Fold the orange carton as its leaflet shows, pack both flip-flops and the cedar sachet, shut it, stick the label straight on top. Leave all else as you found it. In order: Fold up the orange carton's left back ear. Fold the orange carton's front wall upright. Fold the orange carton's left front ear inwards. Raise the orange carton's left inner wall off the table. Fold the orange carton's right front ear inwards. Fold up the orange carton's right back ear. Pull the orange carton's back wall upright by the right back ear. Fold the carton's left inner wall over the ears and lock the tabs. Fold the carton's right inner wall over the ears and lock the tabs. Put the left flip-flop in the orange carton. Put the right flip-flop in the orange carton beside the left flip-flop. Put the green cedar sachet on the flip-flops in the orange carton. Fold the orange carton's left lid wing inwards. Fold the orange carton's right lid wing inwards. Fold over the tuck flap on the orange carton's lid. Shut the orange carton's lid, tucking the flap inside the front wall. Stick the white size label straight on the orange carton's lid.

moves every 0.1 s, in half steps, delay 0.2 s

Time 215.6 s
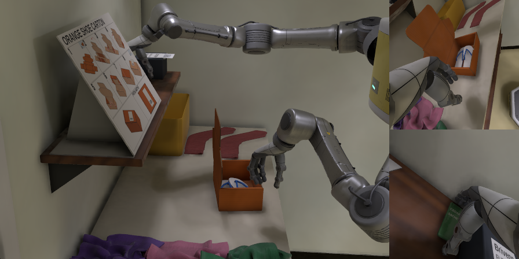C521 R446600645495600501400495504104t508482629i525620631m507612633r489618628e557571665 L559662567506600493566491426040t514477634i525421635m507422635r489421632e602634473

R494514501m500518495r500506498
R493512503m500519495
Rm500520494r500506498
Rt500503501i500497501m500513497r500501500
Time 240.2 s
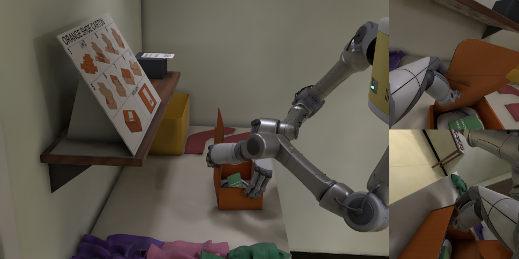C521 R550686591458589485511488401003t517540633i525560634m506559635r489560631e617638694 L522659604498562579600500503004t516468633i523448635m505447634r489446631e612653507

R503514499t501508498i499496499m500497499r500499500 L504500498t499494499i502504499m500502499r500501499
R502512501t500499500i500501500m500501500r500501500 Lt500500499i499500500m500500499r500499500
R502508501 L506500494i500499500m500499500
R502504501i500501500m500501500r500501500 L509500490t500500499i500499499r500499500
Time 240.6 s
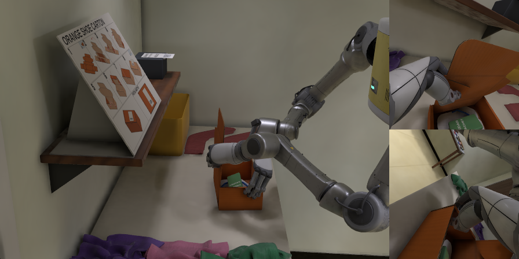C521 R550686591458589485510488401005t517539633i524560634m506560635r489560632e617638694 L522659603498562579600500503006t515469634i524448635m505447635r489446631e612653507

R503494499t500499500r500501500 L511498481i500498500m500499500r500499500
R503488499t500497500i500503500m500502500r500503500 L512496475t500502500i500497499m500497499r500497500
R504476498t499493500i500508500m500509499r500506499 L512496467500502500500t499505500i500491499m500491499r500496498
R507464500t498490500i500512500m500511499r500512499 L514498461t499507500i500488498m500484499r500485500
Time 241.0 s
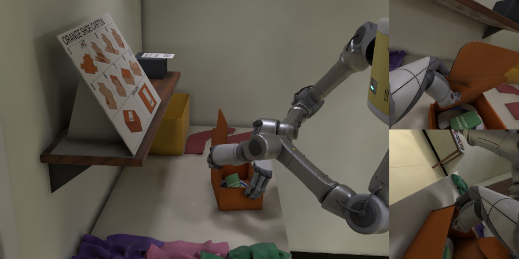C521 R551686592459590485510488401009t516537633i525562634m506562636r489563632e617638694 L523659601498562579600500503011t515471633i523444635m505444636r489444631e613654506

R513450506t498489501i500513501m500514500r500517499 L516494451t498510501i500481499m501484500r500481501
R518442517t498489501i500513501m500512500 L522488442t498509501i500478499m501487501r500485501
R521436533499504497500t499491500i500510500m500509500r500509500 L529476440499502502500i501489501m501494501r500492500e515484435
R521436548497508491500i500505500r500503500 L534472443496506502500t500499500i501499502
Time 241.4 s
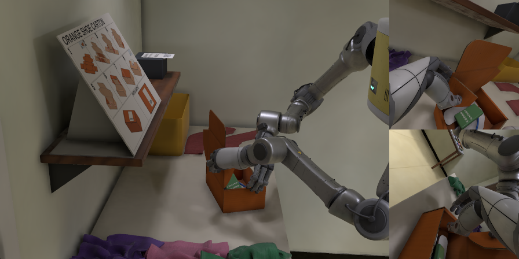C521 R552678593459590485510488401033t515526634i525575635m506576635r489578631e617636696 L526658592499562579600500502038t513481634i524427634m506427635r489427631e616653498

R511446556495514482500 L536478461492514504500t501496500i501505502
R500460558492520476500t500499500 L536488483488522507500t501494500
R492468558492524473500 L535496502484530509500i500502500
R490470558491526470500 L536502507483532508500t501496500
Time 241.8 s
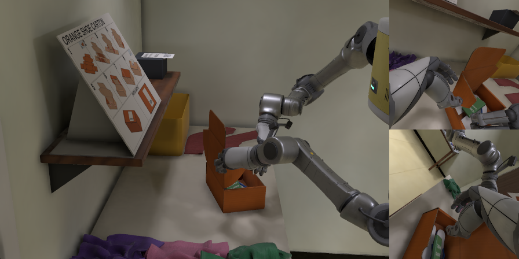C521 R555666603465593486501485401047t513519634i525582635m506582635r489584631e619628705 L533654582502565576600502496043t513482634i525422636m506424635r489423631e619650485

R490472558491526470500e508462534 L538502509482534509500
R490472558493524471500e509462533 L539502507482534509500t501497500
R491472559493524471500 L538500509482534509500
R491472559493526471500 L538502509482532509500
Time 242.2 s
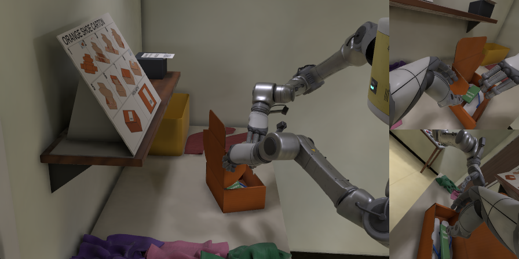C521 R554660615483597484480481404047t513519634i525582635m506582635r489584631e621620714 L541655583513574565596507473038t514477634i525423636m506424635r489423631e612642476

R491474559491526470500 L538502509482532509500
R491474559491524470500 L539502510482532509500
R492474562493524471500 L538502511482534509500
R492476562493526471500 L536504515483532510500
